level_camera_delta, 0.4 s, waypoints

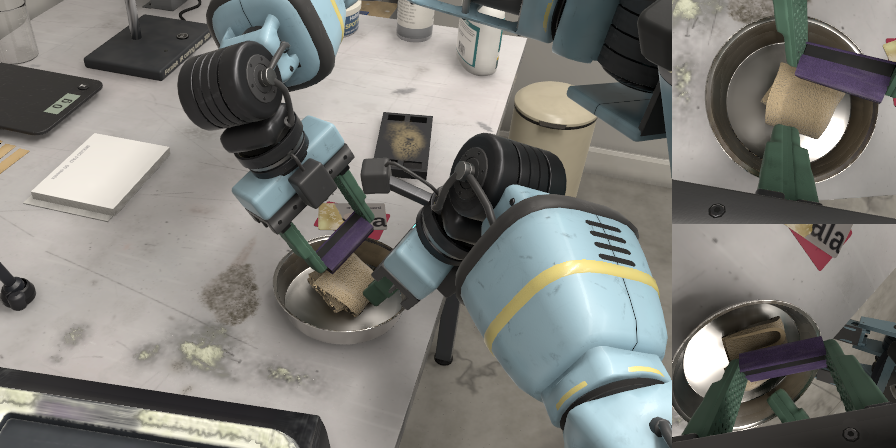R 6 492 594, 47 88 7, 68 -41 61, 65. L 47 517 535, -45 85 28, 53 0 85, 0. Camera 567, 0 63 78, 100 -1 0

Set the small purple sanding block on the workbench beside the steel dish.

R496498502508495512495 L500500500
